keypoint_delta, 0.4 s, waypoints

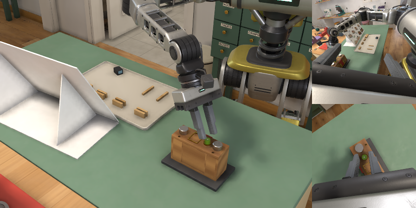R 129 607 755, 28 87 -40, -83 1 -56, 24. L 420 371 969, -94 26 23, 32 38 87, 110. Base. Camera 734, 0 57 82, 100 0 0

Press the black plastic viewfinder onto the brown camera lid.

R492483545477501478466500499 L500500500 B500500500
